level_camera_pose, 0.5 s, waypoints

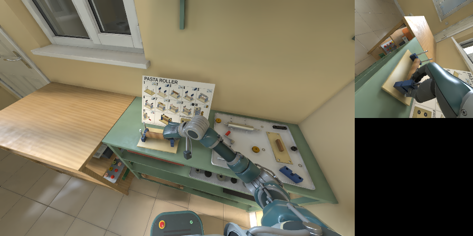R -27 535 333, 3 94 33, -98 -4 19, 13, tips 14 33 124, 23 60 125, 5 62 125, -10 43 56, -22 42 51. Base. Head -3 48. Camera 620, 0 75 66, 100 0 0
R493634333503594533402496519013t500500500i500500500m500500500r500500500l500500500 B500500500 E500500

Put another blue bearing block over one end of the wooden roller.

R493635333503594533402497519000t504517494i499489496m500495498r500499500l501500500
